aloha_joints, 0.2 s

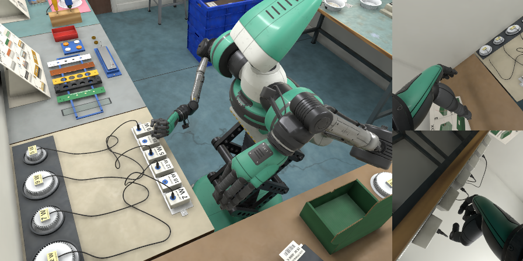R joints -15 62 -32 129 -82 -38 28, 430 -205 71, 94 -33 0, 33 94 -1, 14, tips 18 27 106, 17 68 107, 6 43 74, -10 40 66, -21 39 59. L joints 13 116 29 86 113 -87 8, 425 441 505, 0 0 -100, -100 0 0, 96, tips 15 12 123, 21 -106 124, 4 -106 125, -13 -107 122, -28 -104 102. Torso joints 244. Base. Camera 709 743 1089, -33 -61 -72, -90 43 5
[0.234, 2.025, 0.507, 1.495, 1.965, -1.526, 0.145, 1.00, 0.015, 0.012, 0.123, 0.021, -0.106, 0.124, 0.004, -0.106, 0.125, -0.013, -0.107, 0.122, -0.028, -0.104, 0.102, -0.253, 1.077, -0.566, 2.257, -1.429, -0.669, 0.495, 0.14, 0.018, 0.027, 0.106, 0.017, 0.068, 0.107, 0.006, 0.043, 0.074, -0.010, 0.040, 0.066, -0.021, 0.039, 0.059, 0.244, 0.000, 0.000, 0.000]

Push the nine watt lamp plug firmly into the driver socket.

[0.233, 2.026, 0.507, 1.495, 1.965, -1.526, 0.145, 1.00, 0.015, 0.012, 0.123, 0.021, -0.106, 0.124, 0.004, -0.106, 0.125, -0.013, -0.107, 0.122, -0.028, -0.104, 0.102, -0.262, 1.153, -0.512, 2.196, -1.476, -0.665, 0.656, 0.14, 0.017, 0.026, 0.107, 0.017, 0.067, 0.107, 0.006, 0.043, 0.074, -0.010, 0.041, 0.065, -0.021, 0.039, 0.059, 0.244, 0.000, 0.000, 0.000]
